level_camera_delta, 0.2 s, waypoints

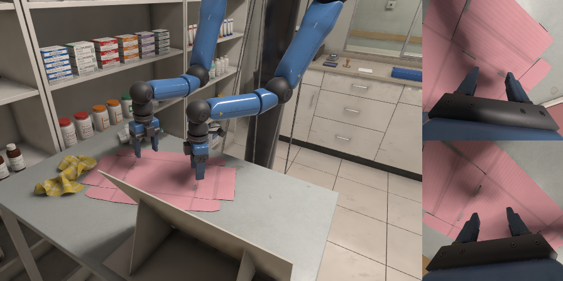R -215 543 853, 0 100 0, 75 0 66, 60. L -23 566 771, 0 100 0, 30 0 -96, 59. Base. Camera 1439, 2 50 87, 100 -4 0

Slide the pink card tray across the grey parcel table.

R501507491500482500498 L490502505500511500499 B500500500
